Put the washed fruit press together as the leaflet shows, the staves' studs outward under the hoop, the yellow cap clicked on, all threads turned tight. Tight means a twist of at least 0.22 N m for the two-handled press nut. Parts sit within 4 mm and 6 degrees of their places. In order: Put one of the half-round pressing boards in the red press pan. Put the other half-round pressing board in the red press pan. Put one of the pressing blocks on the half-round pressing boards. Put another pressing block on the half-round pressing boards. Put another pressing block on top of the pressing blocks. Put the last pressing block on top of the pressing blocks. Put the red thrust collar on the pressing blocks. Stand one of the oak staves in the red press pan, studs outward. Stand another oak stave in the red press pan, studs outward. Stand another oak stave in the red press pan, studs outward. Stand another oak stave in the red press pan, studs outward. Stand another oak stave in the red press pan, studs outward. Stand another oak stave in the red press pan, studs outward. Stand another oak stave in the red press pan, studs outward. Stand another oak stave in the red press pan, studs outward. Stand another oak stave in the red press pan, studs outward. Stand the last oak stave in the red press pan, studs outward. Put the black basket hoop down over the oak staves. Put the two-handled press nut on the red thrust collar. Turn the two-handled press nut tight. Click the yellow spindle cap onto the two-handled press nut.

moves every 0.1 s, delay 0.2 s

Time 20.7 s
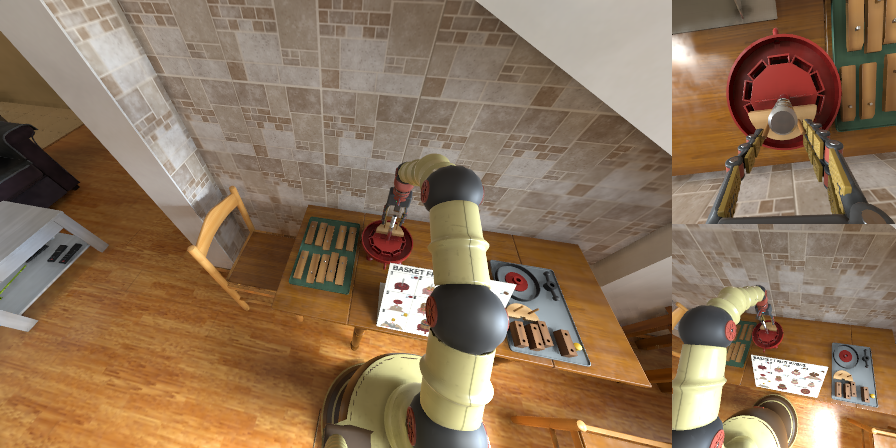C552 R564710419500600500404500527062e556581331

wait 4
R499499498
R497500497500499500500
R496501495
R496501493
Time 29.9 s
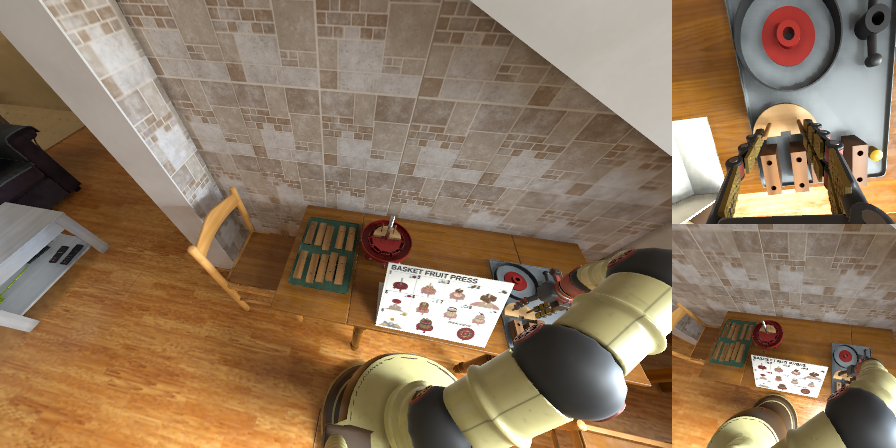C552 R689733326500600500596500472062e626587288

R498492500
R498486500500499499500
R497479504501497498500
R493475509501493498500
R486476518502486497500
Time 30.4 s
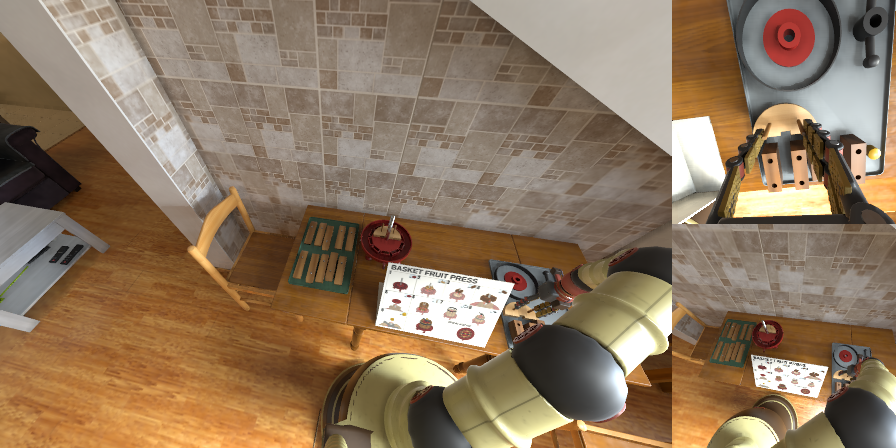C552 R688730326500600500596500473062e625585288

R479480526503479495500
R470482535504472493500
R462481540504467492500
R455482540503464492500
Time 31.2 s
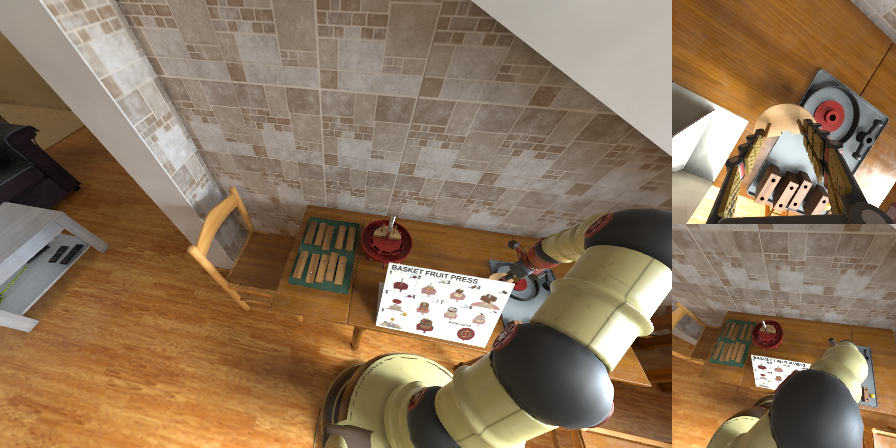C552 R665714351513598512588483544062e604568294

R440490525497462497500
R439490522496463498500
R437491520495463499500
R437492518495463499500
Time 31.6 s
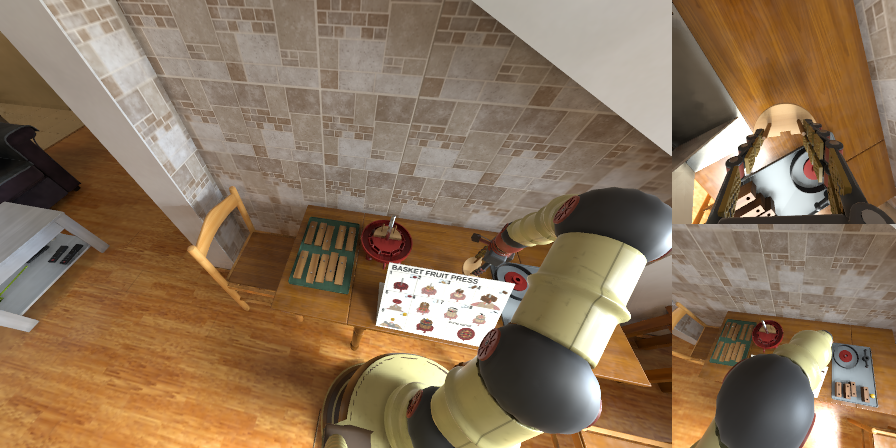C552 R640710364512598516549480585062e590563298

R437492516495463499500
R436492515494463500500
R436494515494462500500
R437496518495462500500
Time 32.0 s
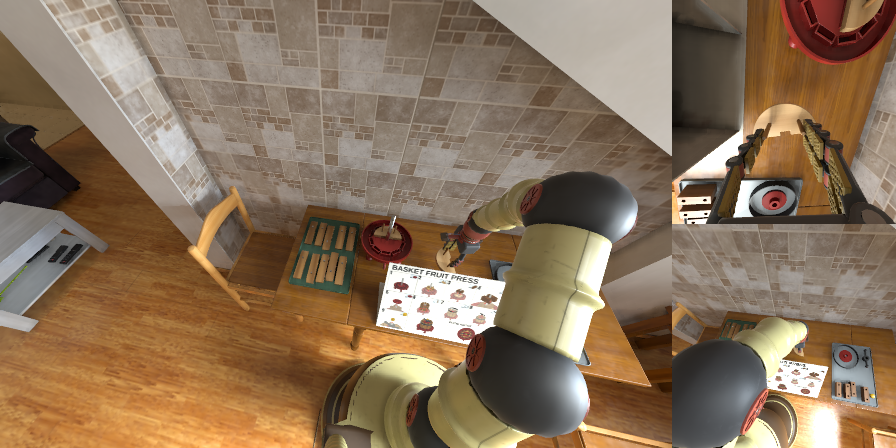C552 R614707372507599513496487599062e578559301

R438497520495462500500
R440499522495462500500
R442501525495463501500
R447504529496465501500
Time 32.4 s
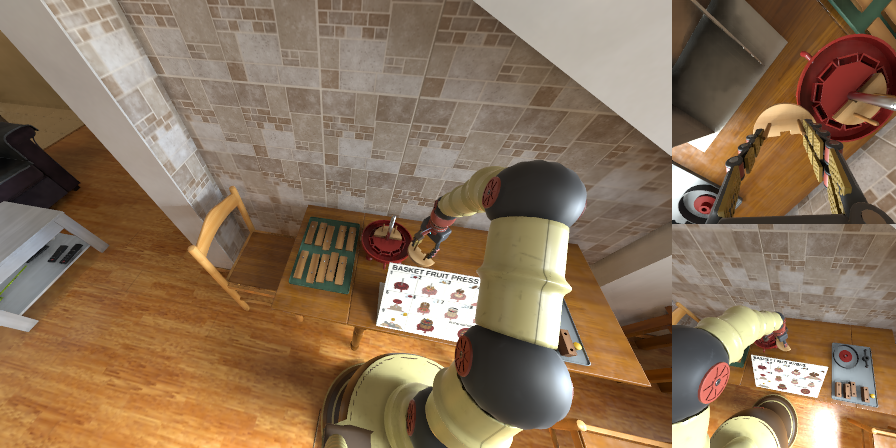C552 R586706380503600507442496581062e566559306

R453506531498468501500
R466506524499476501500
R480504516500485501500
R493501507500493501500
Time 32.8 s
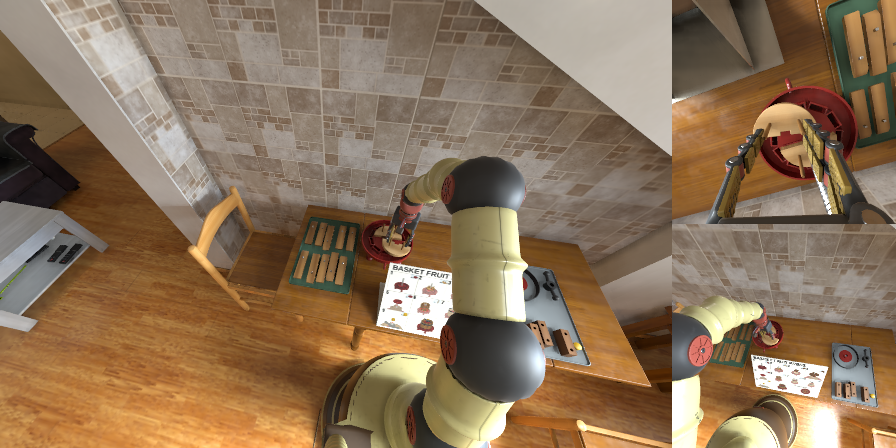C552 R563708392502600501409501541062e555565316

R499499501
hold
hold
hold
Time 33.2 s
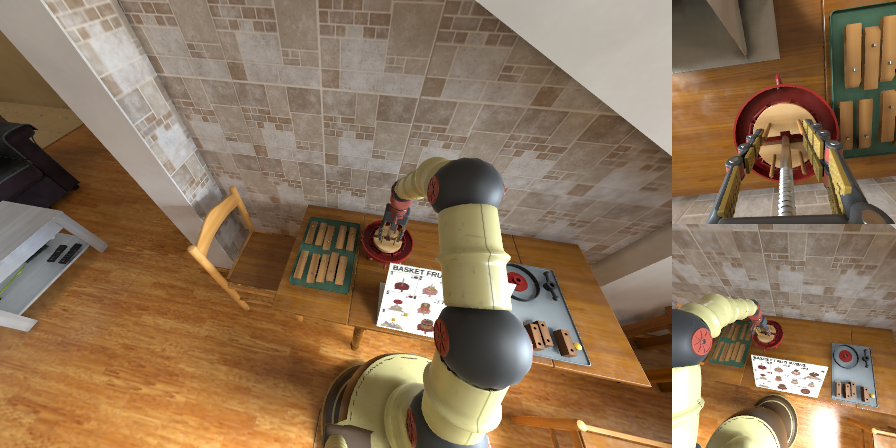C552 R558709396501600501404501527062e553568319

hold
R502499499
R503499499
hold
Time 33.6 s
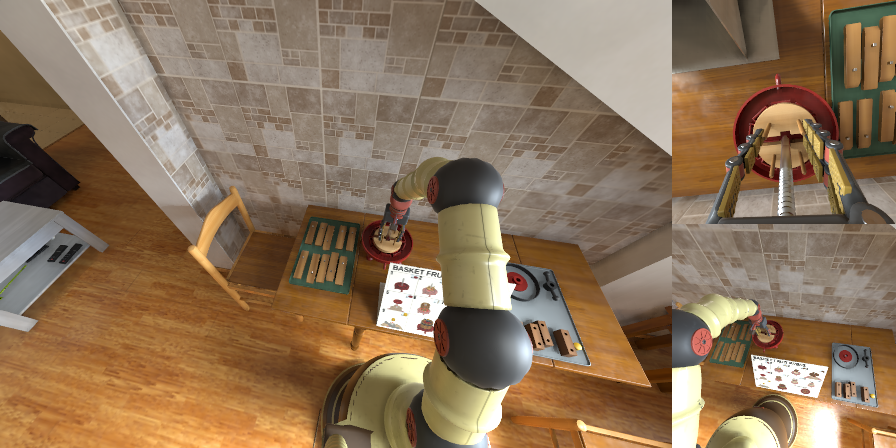C552 R558709397501600501404501528062e553568319

hold
hold
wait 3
R501498501
R502499503500500501500
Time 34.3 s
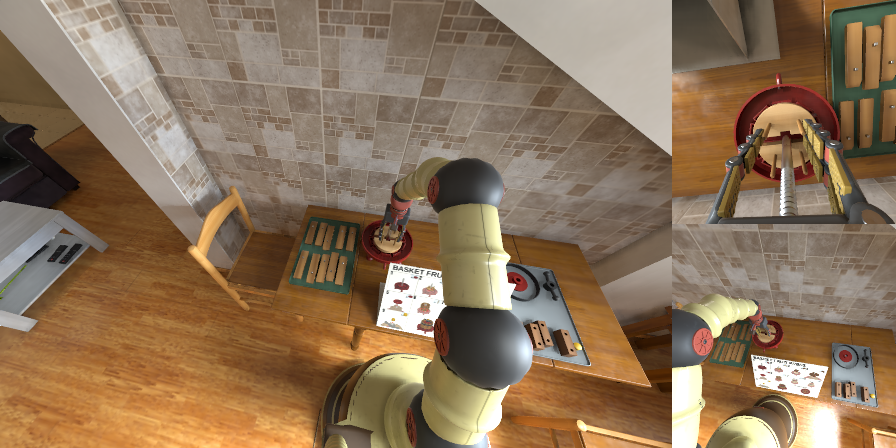C552 R558710397501600501404501528062e553568319

R503501506499500501500
R504502508
R503502508
R502501507
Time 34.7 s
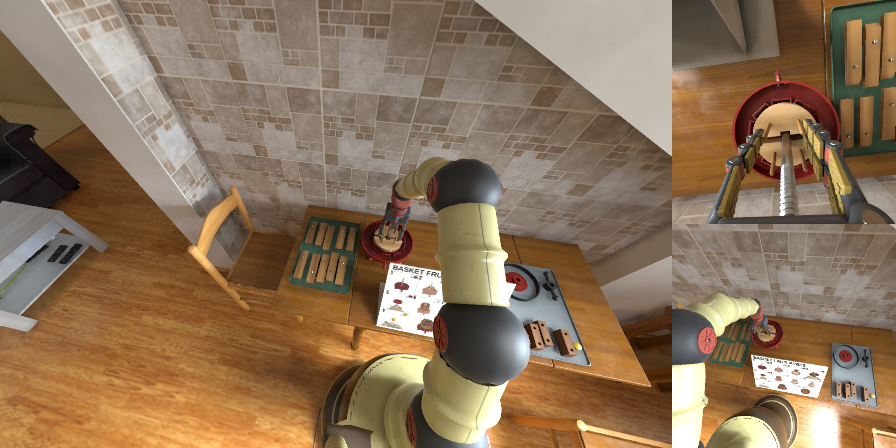C552 R559710399500600500404500527062e553569321

R501502504
R501502501
R501501500
R501500499
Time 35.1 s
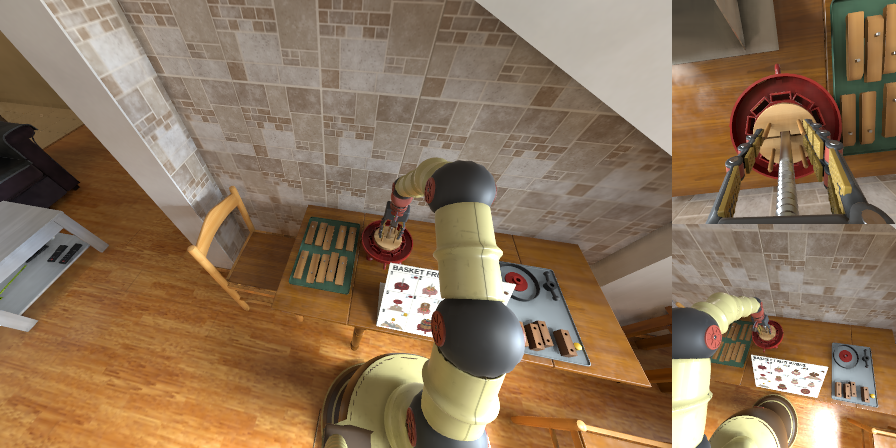C552 R559712402500600500404500528062e554572323

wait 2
R501498499
hold
R501499499500500501518
hold
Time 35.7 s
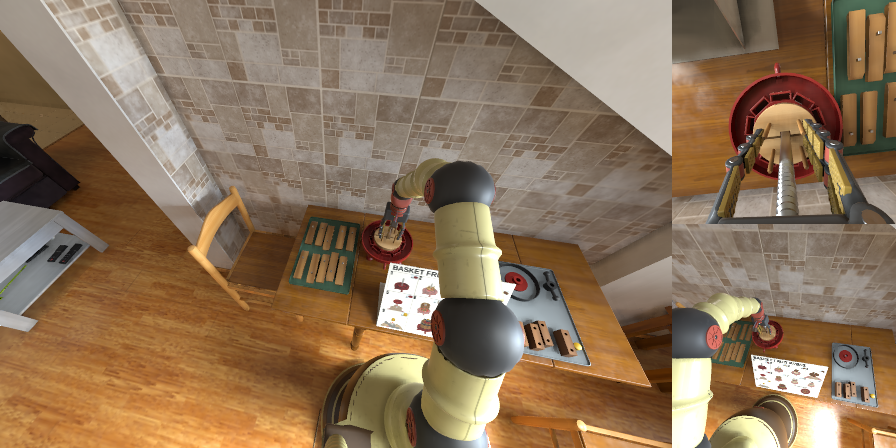C552 R559713402500600500404500528062e554573323

hold
R501499499
R501498499500500500500
hold
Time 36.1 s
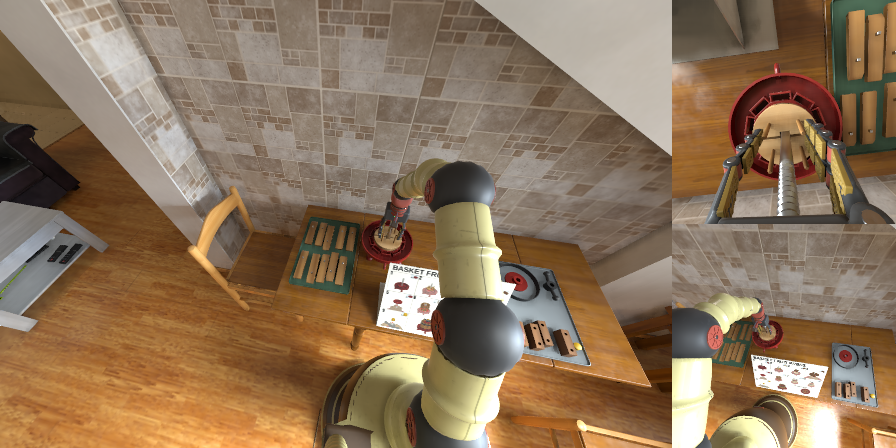C552 R559713402500600500404500528070e554573324

hold
hold
R501492499
R501484499
R503475496499498500500
